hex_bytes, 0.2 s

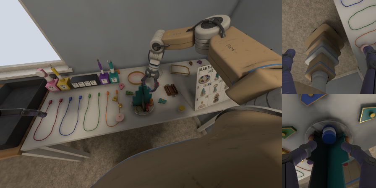R 52 496 438, -15 97 -21, 84 1 -54, 45, tips 0 -31 146, 0 31 146. L -339 288 69, 0 100 0, 20 0 98, 126, tips 0 75 146, 0 -74 147. Base. Head -29 52. Camera 609, 0 79 62, 100 0 0

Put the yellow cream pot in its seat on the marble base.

7BC8066F68298239157FE8007C7800800839800800800800800800800000800800800800800800800800800800800
